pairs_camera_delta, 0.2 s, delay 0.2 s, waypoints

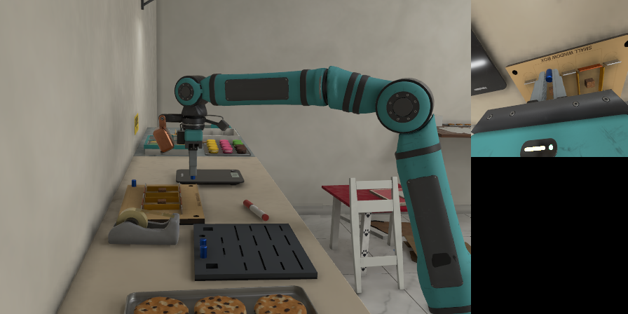R -121 38 1347, -3 98 20, 11 20 -97, 12. Base. Camera 404, 3 -98 -20

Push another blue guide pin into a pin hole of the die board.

position x=-14 y=-4 z=+95 rotation rx=+0.3 ry=-0.1 rz=+0.3 grip=-12 | base forward=+0 left=+0 turn_left=+0.0
